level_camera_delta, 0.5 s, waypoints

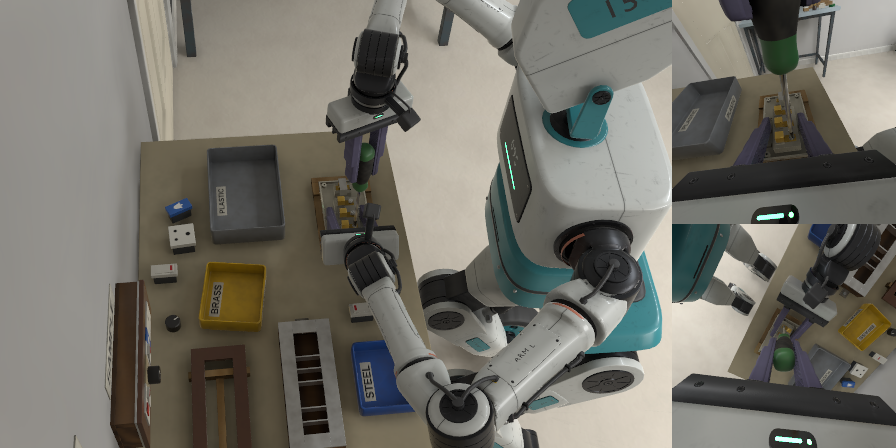R 101 1052 895, -1 100 0, -88 -1 -47, 29. L 86 1214 923, -11 51 85, 99 0 13, 50. Base. Camera 1243, 4 80 59, 100 -5 0

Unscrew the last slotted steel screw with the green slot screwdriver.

R498500500500403499472 L501510498497500499500 B500500500
